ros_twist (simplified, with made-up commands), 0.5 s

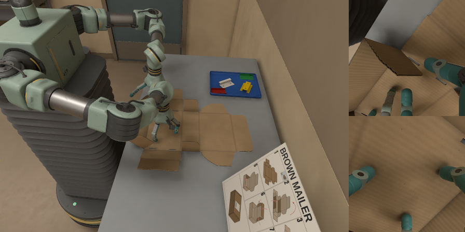R 464 -33 17, -1 0 -100, -100 -6 1, 100, tips 0 -58 146, 50 30 147, -50 29 147. L 402 117 85, -7 0 -100, 35 94 -3, 106, tips 0 36 146, 96 -56 128, -31 -18 146. Base. Camera 582 -693 802, -7 70 -72, 99 10 0

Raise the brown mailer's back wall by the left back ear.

right_twist: {linear: {x: 0.000, y: 0.000, z: 0.000}, angular: {x: 0.00, y: 0.00, z: 0.00}}
right_gripper: {position: 0.102}
right_thumb: {thumb_x: 0.000, thumb_y: 0.000, thumb_z: 0.000}
right_index: {index_x: 0.002, index_y: -0.002, index_z: 0.000}
right_middle: {middle_x: -0.002, middle_y: 0.000, middle_z: -0.001}
left_twist: {linear: {x: 0.016, y: 0.001, z: 0.085}, angular: {x: 0.00, y: -0.01, z: 0.00}}
left_gripper: {position: 0.106}
left_thumb: {thumb_x: 0.000, thumb_y: 0.000, thumb_z: 0.000}
left_index: {index_x: 0.000, index_y: 0.000, index_z: 0.000}
left_middle: {middle_x: 0.000, middle_y: 0.000, middle_z: 0.000}
cmd_vel: {linear: {x: 0.000, y: 0.000}, angular: {z: 0.000}}
